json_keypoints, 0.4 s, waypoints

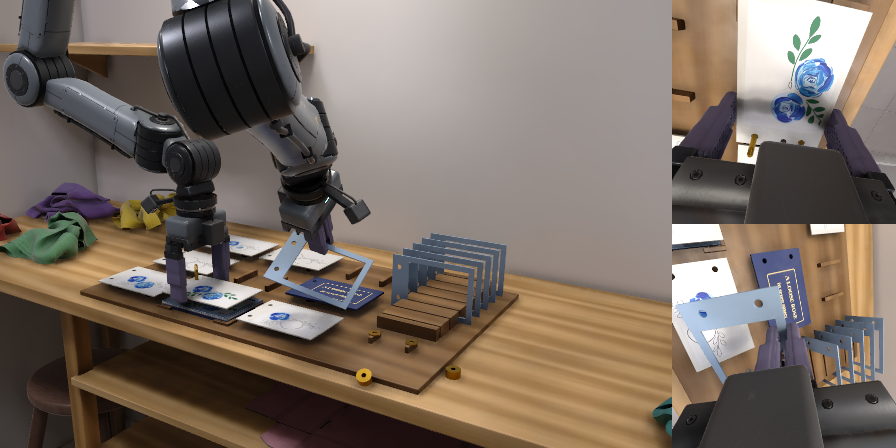R 286 -96 141, 40 45 -80, 75 34 57, 8. L 151 74 42, 1 0 -100, -89 -45 0, 91. Base. Camera -214 -990 452, 49 83 -27, 86 -51 0
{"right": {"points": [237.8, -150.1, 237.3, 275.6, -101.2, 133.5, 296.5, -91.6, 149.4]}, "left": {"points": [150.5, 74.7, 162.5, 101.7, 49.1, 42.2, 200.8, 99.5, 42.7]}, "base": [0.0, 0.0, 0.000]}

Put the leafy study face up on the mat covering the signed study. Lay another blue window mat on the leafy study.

{"right": {"points": [236.2, -134.0, 237.7, 273.8, -87.0, 133.4, 289.1, -79.8, 144.1]}, "left": {"points": [150.7, 75.9, 152.8, 101.3, 49.6, 32.5, 201.9, 100.9, 33.0]}, "base": [-0.2, -0.2, 0.000]}
